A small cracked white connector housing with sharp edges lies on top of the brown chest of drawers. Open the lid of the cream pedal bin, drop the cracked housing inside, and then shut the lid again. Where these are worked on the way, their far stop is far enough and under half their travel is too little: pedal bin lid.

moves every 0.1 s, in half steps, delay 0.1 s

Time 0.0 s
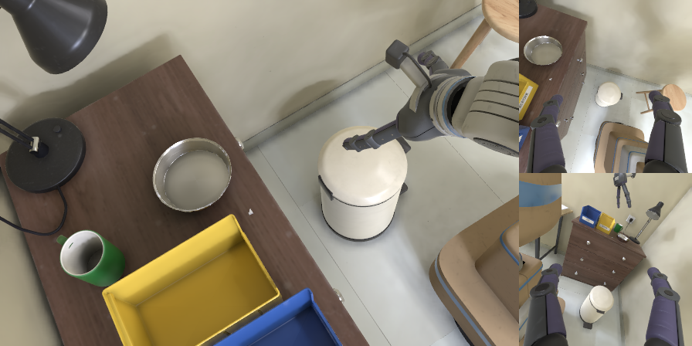C564 R643657391413523458452460578126t500426646i500574647e751663403 L524637338470577557571478567126t500575646i500426647e566563249

R502498499 L502498499
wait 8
L500498497502500499500t500499500i500501500
L494506502508494488500t500488500i500512500e467528486
L485516508516488476500i500512500e437560473
L476528513522484465500t500489500i500511500e427576474
L475534517524482458500t500493500i500511500e435572483
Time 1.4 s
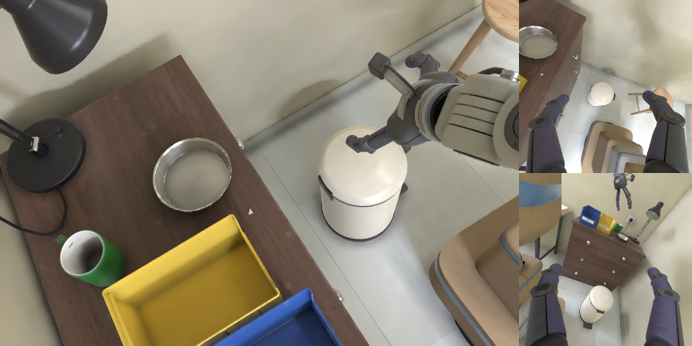C564 R643657391413523458452460578126t500426646i500574647e751663403 L522640340478575562561460569108t500563646i500438647e556574245

L476540518526478454500t500494500i500511500e444564491
L479544518524476455500t500495500i500511500
L482548519521474455500t500494500i500511500
L485552519520474456500t500493500i500511496
L487556519520472456500t500492500i500511492
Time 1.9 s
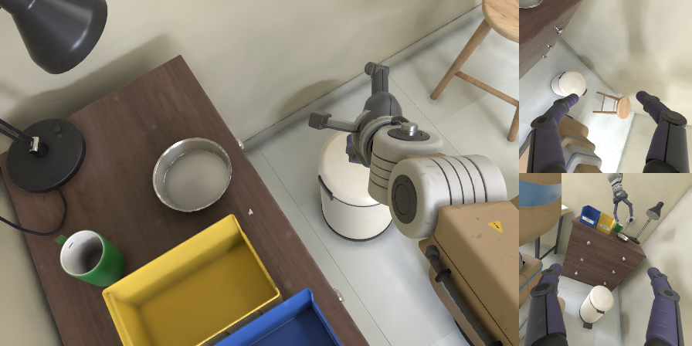C564 R643657391413523458452460578126t500426646i500574647e751663403 L516653346495566575520428566082t500553646i500454646e543590244

L490558519519470454500t500492500i500512486e468542512
L495560518516470454500t500492497i500512487
L499560517513470454500t500492494i500511491
L503560519510468454500t500492491i500510496
L509560519509468455500t500490488i500506499
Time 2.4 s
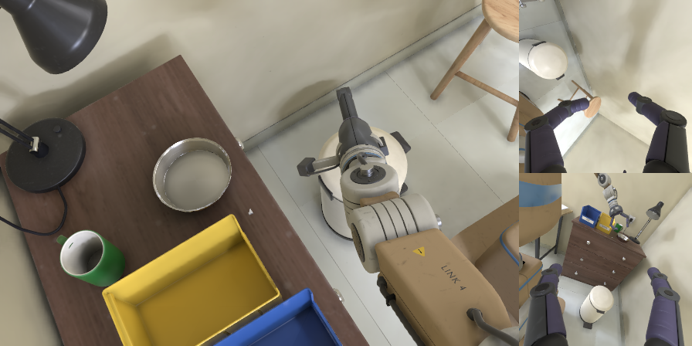C564 R643657391413523458452460578126t500426646i500574647e751663403 L514670352500557582468422554050t500540641i500473631e534602248

L511560519507468457500t500489489i500504500
L514560519506466455500t500491493i500502500
L517560520506466455500t500494497
L520558520506466455500t500495499
L521558521505466454500t500498501
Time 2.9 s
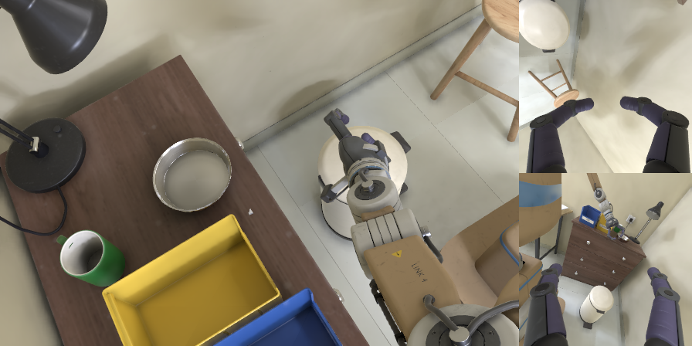C564 R643657391413523458452460578126t500426646i500574647e751663403 L518687358497553585425443533033t500527630i500477631e528614255

L524554521503468455500t500497500
L527554524503468455500
L527554524503466455500
L531552526503464455500
L532552528503464455500
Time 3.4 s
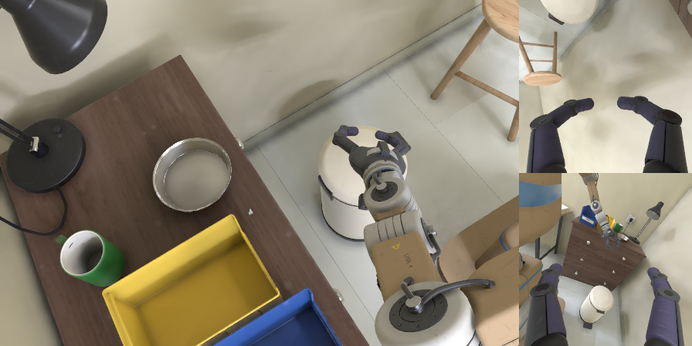C564 R643657391413523458452460578126t500426646i500574647e751663403 L524703364494553585402482504031t500524630i500477631e525628263

L532550530504466456500
L532548530504466456500
L535546531504466456500
L537546534506464455500
L539544535506464455500
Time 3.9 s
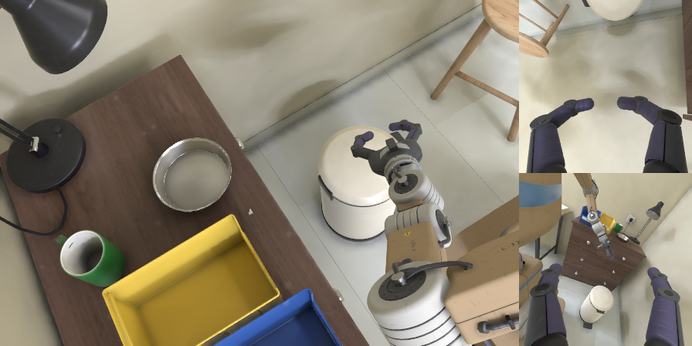C564 R643657391413523458452460578126t500426646i500574647e751663403 L533717373489553584407524473030t500524630i500477631e526644273

L540544537506464455500
L540540537506466458500
L541538538506466458500
L543538540507464457500e530556543
L544536541507464457500
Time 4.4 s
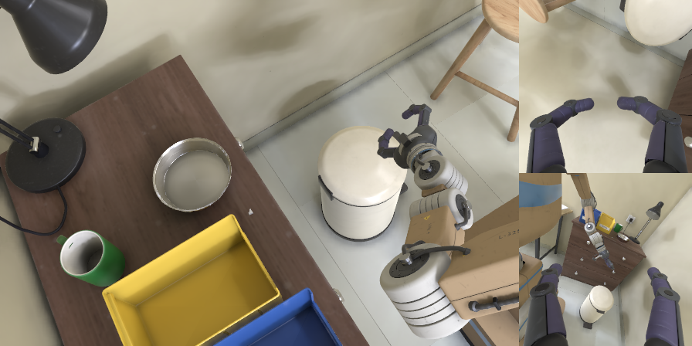C564 R643657391413523458452460578126t500426646i500574647e751663403 L544729384484555582438559448030t500524630i500477631e533661283

L545534543508464458500
L550534542508462458500
L548532540508462458500
L550530542508462458500
L550528542510462460500
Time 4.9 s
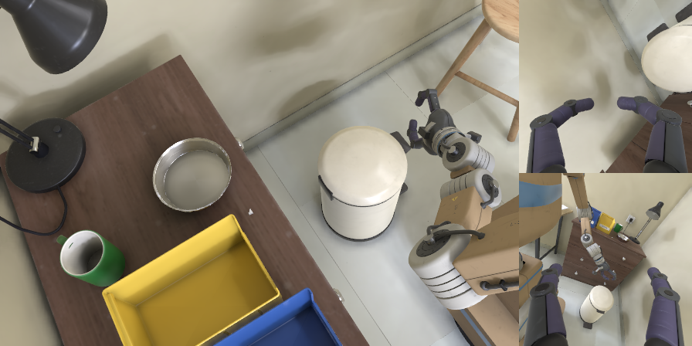C564 R643657391413523458452460578126t500426646i500574647e751663403 L556739395478556580487579440030t500524630i500477631e547676293

L550524539508462461500
L543518531508468467500
L533512522506478476500
L518506511504488486500
L504500502
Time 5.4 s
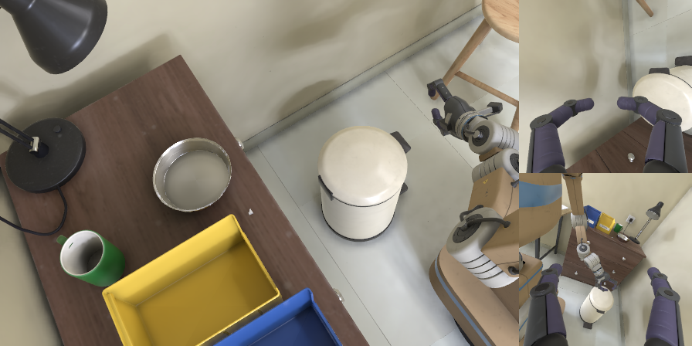C564 R643657391412523457452460578126t500426646i500574647e751663403 L566744403474558577523581446030t500524630i500477631e561683300

hold
hold
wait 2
L499494498
Le494496505
hold
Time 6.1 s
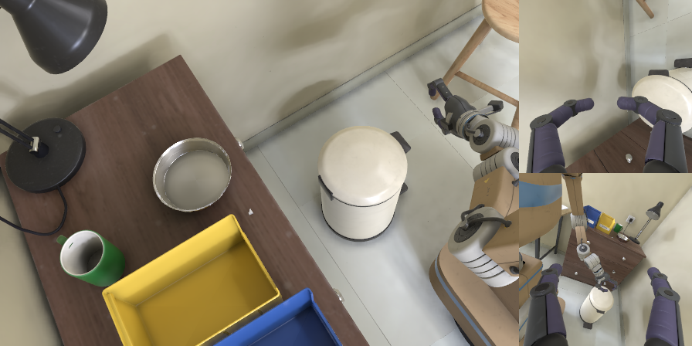C564 R643657391412523457452460578126t500426646i500574647e751663403 L566744403474558577523581446030t500524630i500477631e560683300

hold
hold
R500500497 L500500497
R500506497e500506503 L500506497e510514496
R500516497e502514506 L500516497e516530491
R500524497e502522506 L500526497500498500500e518540490
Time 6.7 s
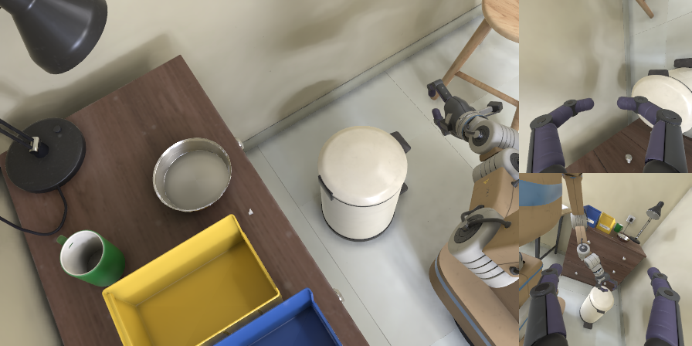C564 R643660391413523457451460578126t500426646i500574647e751665403 L566746403474558577523581446030t500524630i500477631e562686299

R499532498e502532506 L500534497e517546493
R499540498e503536503 L502540499e516550494
R500550497e504542499 L500548500e519552494
R500550497e504542499 L499550498e517550495
R500544497e501540502 L500546497e513548497
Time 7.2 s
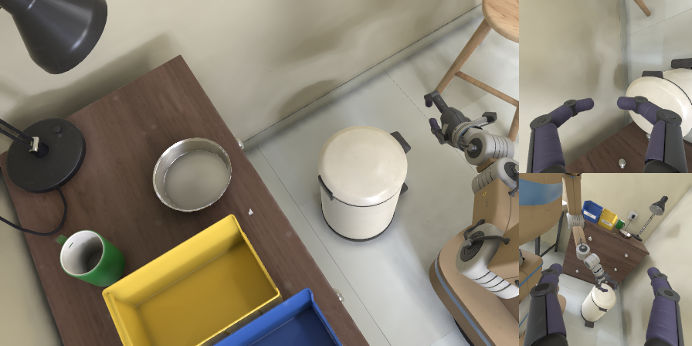C564 R643672391413523457452460578126t500426646i500574647e753675403 L566758402474558577523581446030t500524630i500477631e567699297

R502538499e501538504 L500538497e509546498
R502538499e501538504 L500538497500500500500e507546496
R500540497e501540504 L500540497e509546498
R499540498e500540503 L499540498e509546498
R499538498e500540506 L502538499e507546499
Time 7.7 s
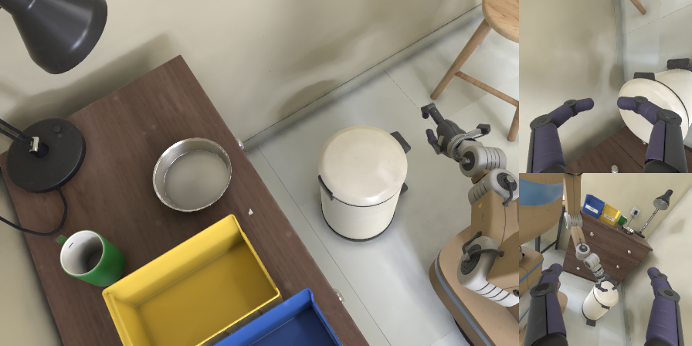C564 R643683391413523457452460578126t500426646i500574647e753685404 L566770402474559577523581446030t500524630i500477631e569712296

R500540497e501540504 L502538499e507546499
R500540497e501542504 L502540499e506546498
R500540497e501542504 L500540500e507546499
R500540497e501540504 L499542498e507546499
R500538497e500540506 L500540497e506546498
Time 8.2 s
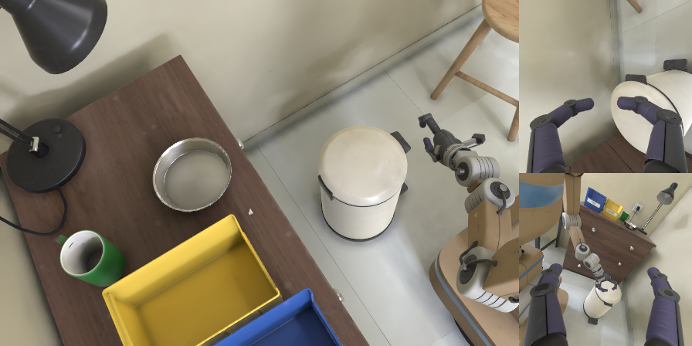C564 R643695391413523457452460578126t500426646i500574647e754696405 L566782402474559577523581446030t500524630i500477631e571724296

R499538498e500540506 L500538497e506546498
R499538498e500540506 L499538498e507544499
R500540497e501540504 L500538500e507544499
R500540497e501540504 L502540499e507544499
R500542497e501540504 L502542499e510546499
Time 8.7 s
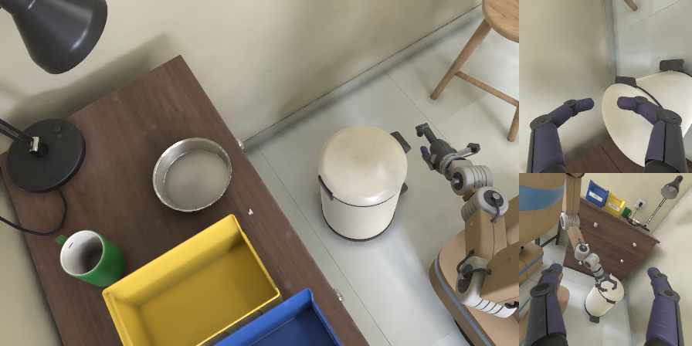C564 R643706391413523458452460578126t500426646i500574647e755707406 L566793402474559577523581446030t500524630i500477631e573736295

R500538497e501540504 L499538498500500500500e509544498
R500536497e500538506 L499534498e507542499
R499536498e502534506 L499536498e507542499
R500536497e513510518 L500536500e510544499
R502534499499500498500e518496524 L500530500e511546498
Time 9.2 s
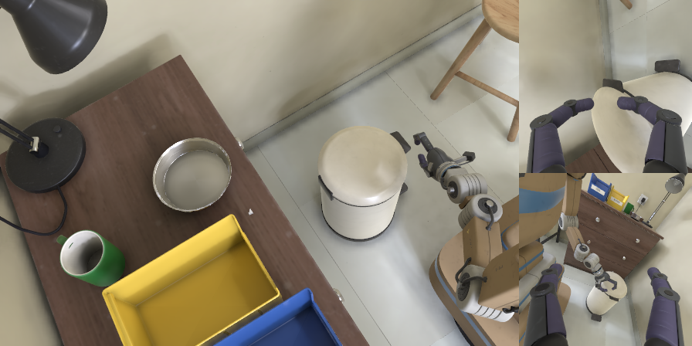C564 R643717391413523457451460578126t500426646i500574647e757715408 L566804402474559576523581446030t500524630i500477631e575748294

R500526500e511506519 L500522500e510540496
R500518500e502514509 L498512501e509526498
L498504501501500502500e510512499
Le508502501
L500500497
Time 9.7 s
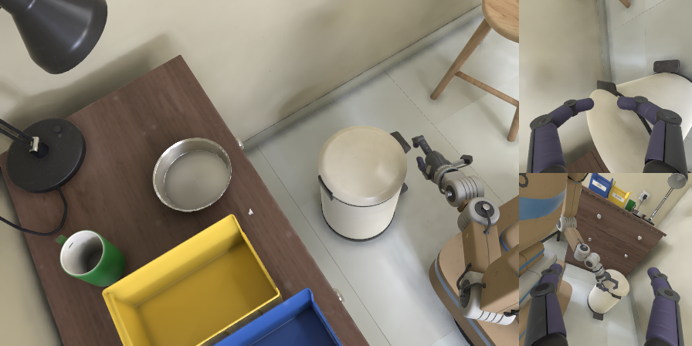C564 R643722391413523457451461578126t500426646i500574647e758716410 L566807403473558577523581446030t500524630i500477631e577755293

hold
hold
L496524514500502497500
L492548531499504493500
L486554542499504490500
L480542544499500490500t500501500i500501500
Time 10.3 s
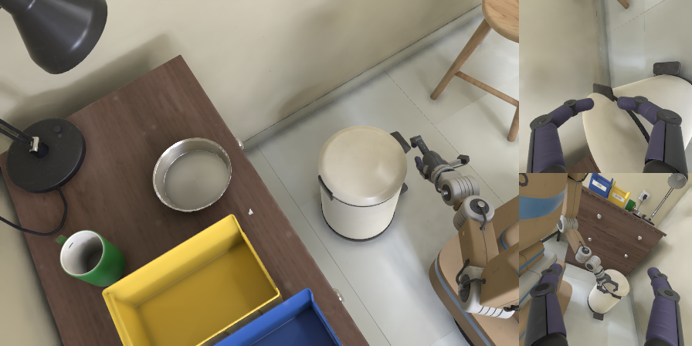C564 R643722391413523457451461578126t500426646i500574647e758716410 L565814407477559577524580446030t500524630i500477631e577755301

L474528546501494489500t500498499i500505498
L470510545502490487500t500496500i500505500
L478486533502492487500t500495500
L485464516502494487500
L491446505505498488500t500497498i500506497
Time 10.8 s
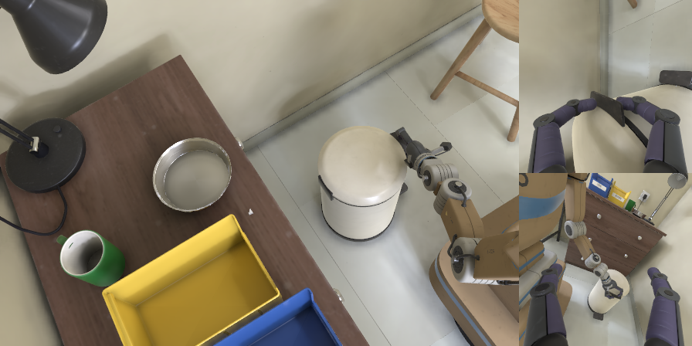C564 R643722391413523457451461578126t500426646i500574647e758716410 L559816418479561577537577449022t500520630i500481630e576753311

L492432499509500486500t500492495i500513493
L485414492513498481500t500490494i500517491
L474398486516492473500t500500502i500496503
L463392479517484464500t500503503i500490506e474496461
L452390476517476459500t500504503i500487507e478494466
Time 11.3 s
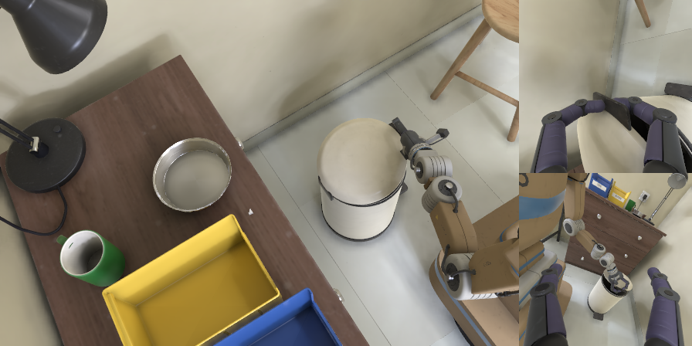C564 R643722391413523457451461578126t500426646i500574647e758716410 L555796417486556582553574458010t500517629i500490627e570753301

L444396469516468457500i500494502e489496475
L441410466513462460500i500499500e498500486
L437420465511458461500t500499500
L432428464511454464500t500498499
L429434461511452470500t500497499
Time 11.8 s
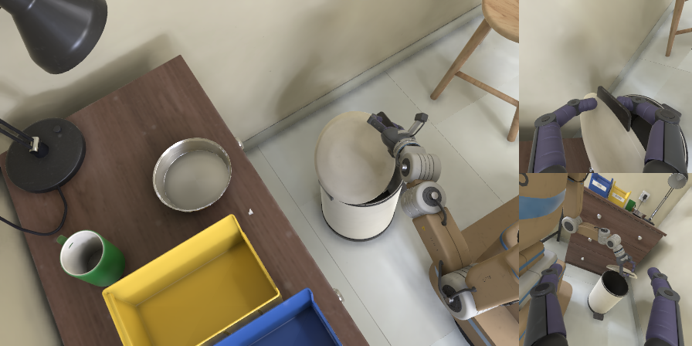C564 R643722391413523457451461578126t500426646i500574647e758716410 L539772409479552582585551490023t500521632i500481631e569753297

L423440458510448472500
L418446455510448475500t500497499
L413452452507448478500
L413462452507448481500t500498499
L413472452507448481500t500499499e475494511
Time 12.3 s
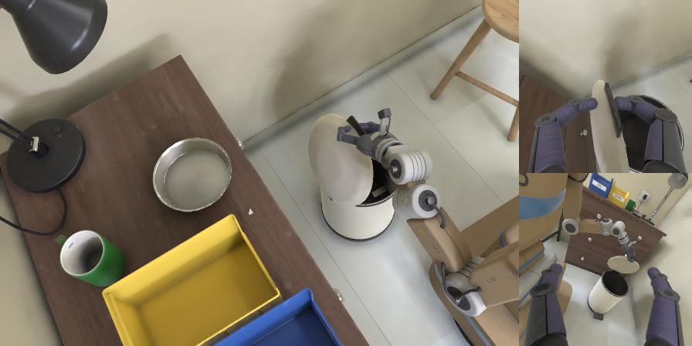C564 R643722391413523457451461578126t500426646i500574647e758716410 L517758397455554571589528535020t500518631i500482631e571753301

L421484455507458486500t500499499e462490499
L430494460503466492500e458488492
L445498468502474496500e461488489
L460498476500480497500t500501500e467488489
L470500481500484497500e470488489
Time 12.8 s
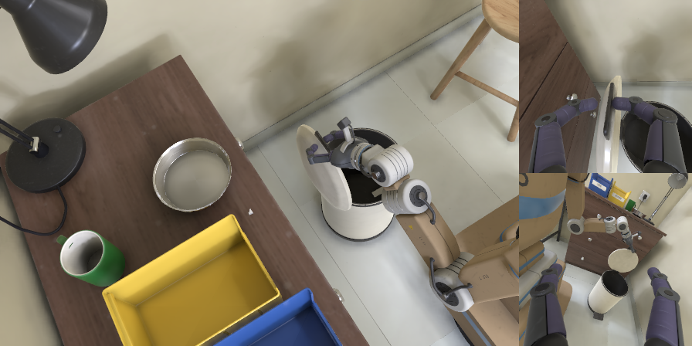C564 R643722391413523457451461578126t500426646i500574647e758716410 L498755387440557556575517564019t500517629i500482631e563751301

L477502486502488499500e474490491
L486500491
L495498497500498500500
Lt500501501
hold
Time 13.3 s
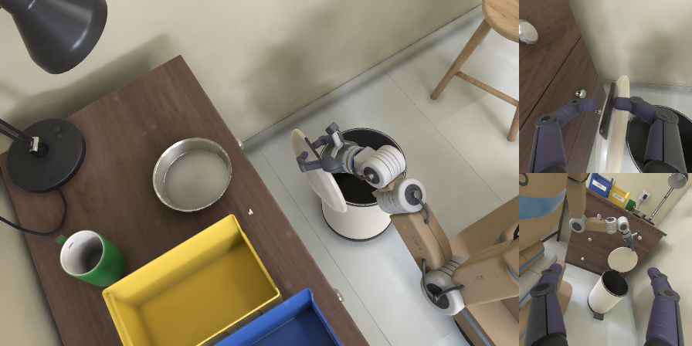C564 R643722391413523457451461578126t500426646i500574647e758716410 L494756385436557552571516569020t500518629i500482631e560750300

L502498499
hold
L502488499500498500500t500506501i500495500
L502468499500494500500t500507501
L502448496500494500500t500505500i500496500
L502442493500496500500t500501499
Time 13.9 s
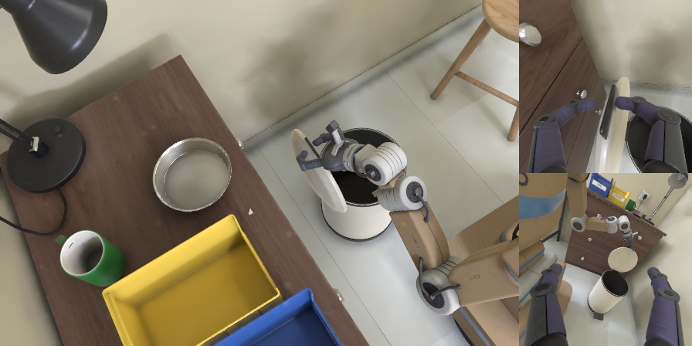C564 R643722391413523457451461578126t500426646i500574647e758716410 L494752385435557550569516571029t500524631i500478631e555748300

L502452493501498502500t500499499
L502474496501498502500
hold
hold
hold
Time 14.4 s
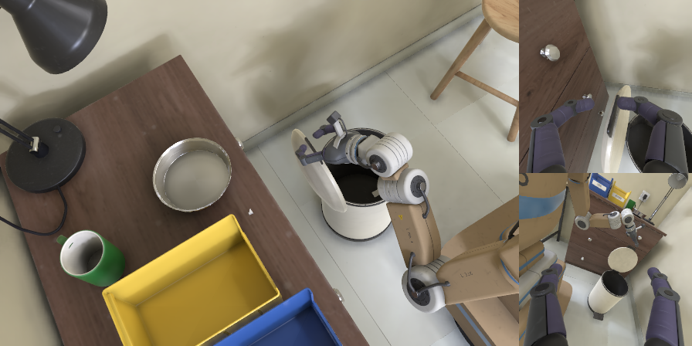C564 R643722391413523457451461578126t500426646i500574647e758716410 L494744384434557549567516572030t500524630i500477631e551745300

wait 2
R500492497 L500492500
R500480497e497486500 L500480500e502486506
R502470499e499472498 L502468499e505470506
R502460499e497462497 L502458499e507460505
R500454497e497460500 L502454499e502458506
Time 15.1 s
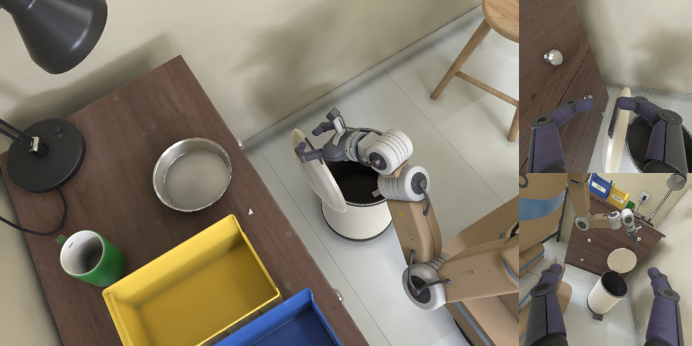C564 R643717391413523457451461578126t500426646i500574647e758710410 L494739384434557549567516572030t500524630i500477631e551740301

R500444500e497456503 L500442497e498454510
R500448500e497456500 L500446497e501454507
R502452499e497458497 L500452500501500502500e505456506
R500456497e497460497 L500456500e505458506
R500456497e497460497 L502456499e504456505
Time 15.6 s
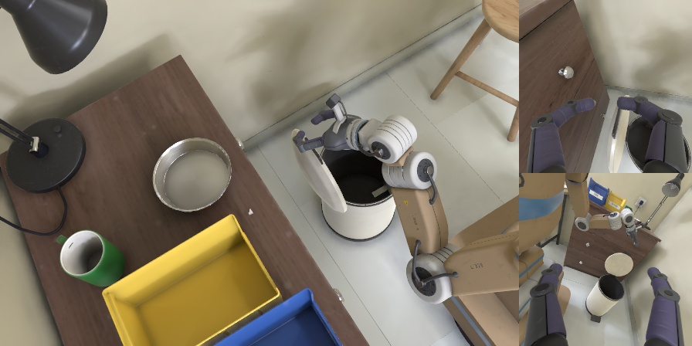C564 R643704391413523457451461578126t500426646i500574647e758698410 L494726384434556550567516572030t500524630i500477631e552728302

R500456497e497460497 L500456497e504456505
R502454499e499458498 L500454497e504456505
R502456499e499460498 L502458499e504458505
R502458499e499462498 L502458499e505458506
R502458499e497462497 L502456499e505458506
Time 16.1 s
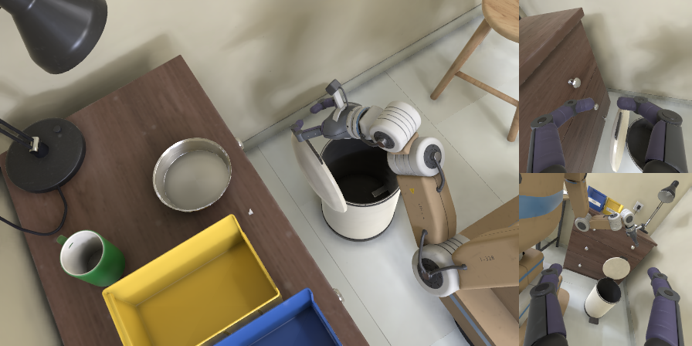C564 R643693391413523457451461578126t500426646i500574647e758687409 L494715384434556549567516572030t500524630i500477631e553716303

R500456497e496460498 L502454499e505456506
R500456497e497458500 L500456497e505456506
R500460500e499462498 L500462497e508460506
R500458500e499460498 L499458498e507458508
R502456499e499460498 L500456500e505458509
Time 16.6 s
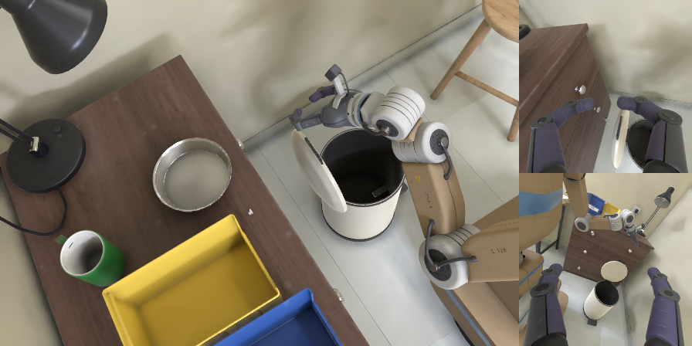C564 R643682391413523457451461578126t500426646i500574647e757676408 L494704384434556549567516572030t500524630i500477631e555705304

R502456499e499462498 L502458499499500498500e505458509
R500458497e496462498 L502460499e508460509
R500464497e497464497 L500464497e514462509
R500474497e499470496 L500474497e519470510
R502484499e497482497 L502484499e516482510
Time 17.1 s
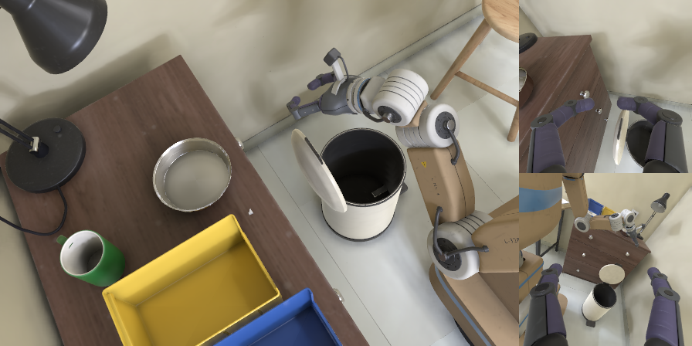C564 R643672391413523457451461578126t500426646i500574647e757666407 L494694384434557549568516572030t500524630i500477631e558695306

Le507494508
hold
hold
R500496497500500500500
L500496497
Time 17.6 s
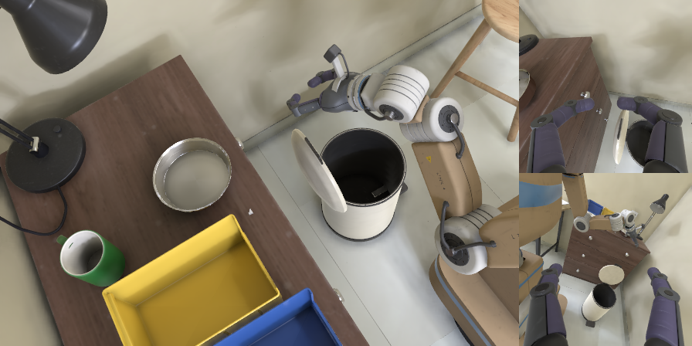C564 R643671391413523457451461578126t500426646i500574647e757665407 L494693384434557549567516572030t500524630i500477631e559694306

L491494484502494499500
L475490456506484498500
L457486426510472494500
L441484405512462492500
L436484397512456492500
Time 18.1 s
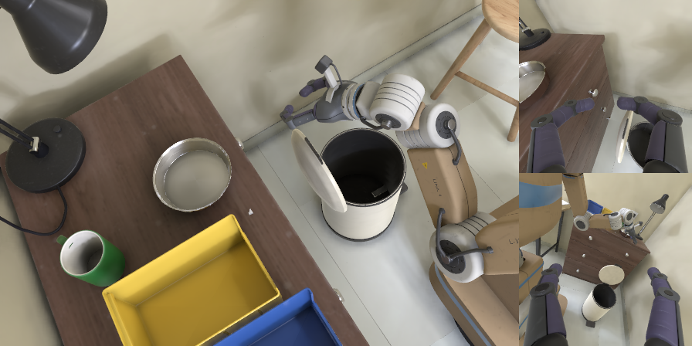C564 R643671391413523457451461578126t500426646i500574647e757665407 L487691373429557542556510582030t500524630i500477631e553692299

L438484395509454492500
L441486400508452493500
L448488402506450495500
L459494408505450493500
L468500409503448495500
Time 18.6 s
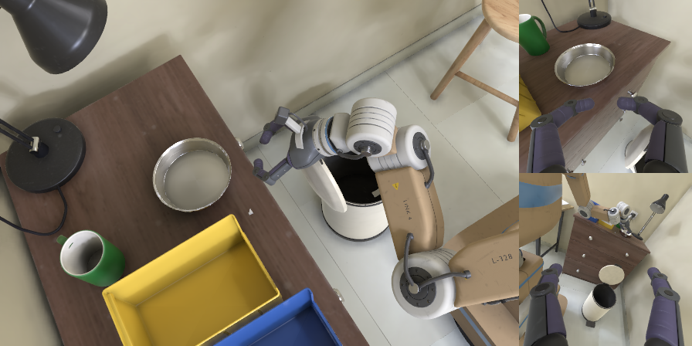C564 R643671391413523457451461578126t500426646i500574647e757665407 L471689346420559513517500599030t500524630i500477631e533673283

L476510415500448497500
L485522434498454501500
L491536460497464503500
L500548484498476504500
L504544502500488503500
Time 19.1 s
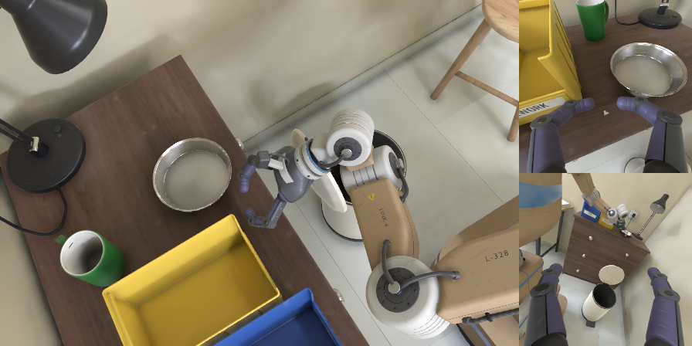C564 R643671391413523457451461578126t500426646i500574647e757665407 L466696328421559481476500597030t500524630i500477631e527663280

L504522505
hold
hold
hold
hold
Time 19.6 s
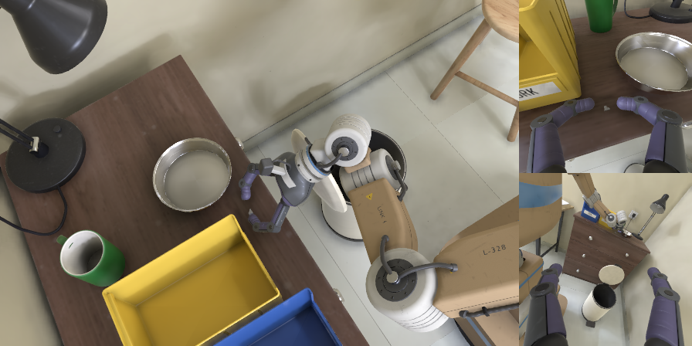C564 R643671391413523457451461578126t500426646i500574647e757665407 L466701328422558478473500596030t500524630i500477631e527664282

hold
L504496499
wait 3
L503500500t500495500i500505500
L503504500
L503506500i500505500
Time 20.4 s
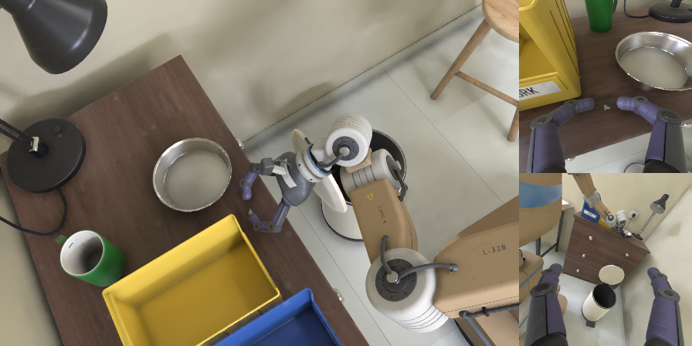C564 R643671391413523457451461578126t500426646i500574647e757665407 L466701329422558478473500596026t500521630i500479631e527664282

L503508500t500497501
L503508500t500501500i500503499
L502508499501500502500t500499500i500501500
L502508499t500500499i500504499
L503508500t500501500i500501500
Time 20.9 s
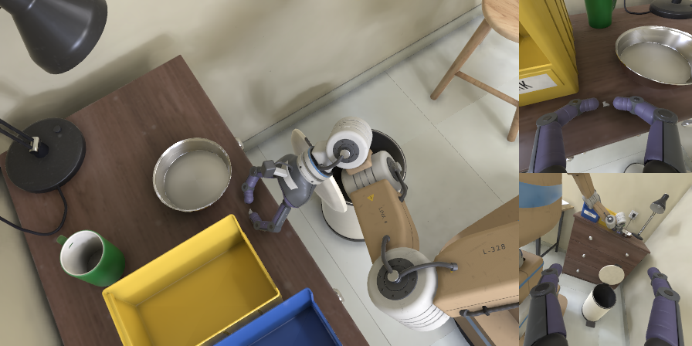C564 R643671391413523457451461578126t500426646i500574647e757665407 L466704329421558478473500596018t500519630i500483630e528666282

L503508500t500499500i500499500
L502508499
L502508499
L502496499
L503496497
